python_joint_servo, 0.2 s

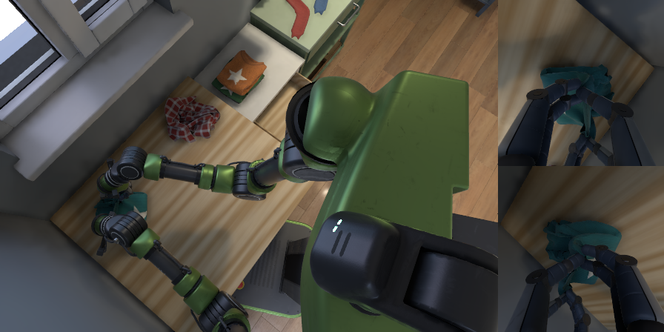R joints -5 11 93 29 -58 148, 628 -108 871, 17 18 -97, -82 -52 -24, 0, tips 0 -4 140, 12 9 145, -12 5 143. L joints -29 13 90 -29 -57 -148, 608 4 870, 24 6 -97, 97 -4 24, 0, tips 0 2 141, 12 -8 145, -12 -2 144. Torso joints 646. Base. Camera 180 4 1918, 3 -28 -96, -98 -20 3
right.servo_j([-0.081, 0.196, 1.615, 0.511, -1.009, 2.586])
right.gripper.move(0.000)
right.move_thumb(0.000, -0.004, 0.140)
right.move_index(0.012, 0.009, 0.145)
right.move_middle(-0.012, 0.005, 0.143)
left.servo_j([-0.510, 0.226, 1.572, -0.512, -0.994, -2.586])
left.gripper.move(0.000)
left.move_thumb(0.000, 0.002, 0.141)
left.move_index(0.012, -0.008, 0.145)
left.move_middle(-0.012, -0.002, 0.144)
torso.move(0.646)
base.move(0.000, 0.000, 0.000)

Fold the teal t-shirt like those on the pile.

right.servo_j([-0.082, 0.202, 1.597, 0.515, -0.983, 2.580])
right.move_thumb(0.000, 0.010, 0.132)
right.move_index(0.012, -0.006, 0.137)
right.move_middle(-0.012, -0.006, 0.138)
left.servo_j([-0.505, 0.230, 1.558, -0.519, -0.979, -2.581])
left.move_thumb(0.000, -0.013, 0.132)
left.move_index(0.012, 0.009, 0.137)
left.move_middle(-0.012, 0.009, 0.137)
